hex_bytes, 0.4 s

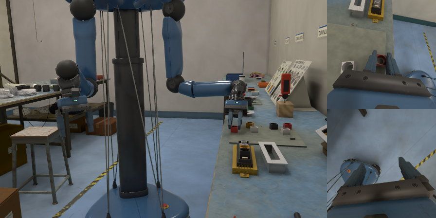R -316 262 986, 14 97 -19, -79 -1 -62, 94. L 291 295 1155, -24 62 -75, -95 0 31, 27. Base. Camera 330, 0 19 98, 100 2 0

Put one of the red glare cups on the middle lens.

800800800800800800000AFB7B97F180E7FB7F6BDF800800800
